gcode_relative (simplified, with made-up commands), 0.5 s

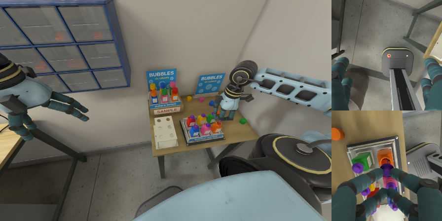R 290 -411 159, -4 1 -100, -89 45 4, 8, tips 19 -12 131, 19 12 130, -19 6 131, -19 -5 131. L 422 153 316, 0 0 -100, 0 -100 0, 112, tips 19 66 131, 19 -66 131, -19 -66 131, -19 66 131. Base. Camera 122 -37 574, 58 -30 -76, -46 -89 0

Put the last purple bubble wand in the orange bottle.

T1 G91 G1 X-0.3 Y-0.3 Z-28.8 A0.0 B0.0 C0.0 S0.0
